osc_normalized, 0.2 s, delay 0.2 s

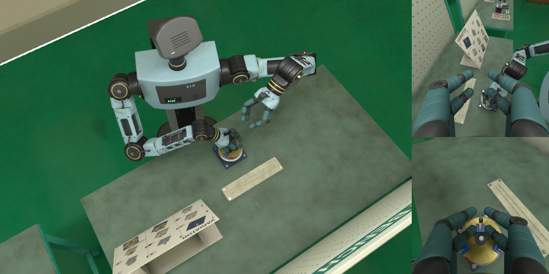R 296 204 120, 9 70 -71, 99 -12 0, 12, tips 19 -14 131, 19 14 131, -19 15 131, -19 -14 131. L 337 222 417, 44 -62 -65, -82 -57 0, 23, tips 18 20 131, 19 -20 131, -19 -20 131, -19 20 131. Base. Camera 816 4 1463, -39 5 -92, 16 99 -2

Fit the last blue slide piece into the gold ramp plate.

[0.000, 0.015, -0.053, 0.059, -0.012, -0.010, 0.79, 0.000, 0.000, 0.000, 0.000, 0.000, 0.000, 0.000, -0.011, 0.002, 0.000, 0.000, 0.000, 0.000, 0.002, 0.000, 0.000, 0.000, 0.000, 0.59, 0.000, 0.000, 0.000, 0.000, 0.000, 0.000, 0.000, 0.000, 0.000, 0.000, 0.000, 0.000, 0.000, 0.000, 0.000]
